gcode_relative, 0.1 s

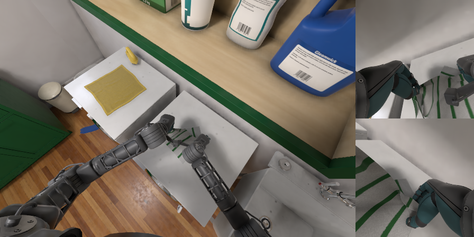R 434 -60 16, 0 0 -100, 89 -46 -1, 51, tips 15 14 125, 21 80 126, 4 80 125, -13 81 121. L 437 109 159, 0 -1 -100, -100 5 0, 0, tips 15 -41 124, 22 -49 125, 3 -50 125, -12 -47 122. Base. Head 14 66. Camera 218 14 818, 39 10 -91, 24 -97 0

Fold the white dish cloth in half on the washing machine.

T1 G91 G1 X0.0 Y0.0 Z-2.2 A0.0 B0.0 C0.0 S51.7
T2 G91 G1 X0.0 Y0.0 Z0.0 A0.0 B0.0 C0.0 S0.6
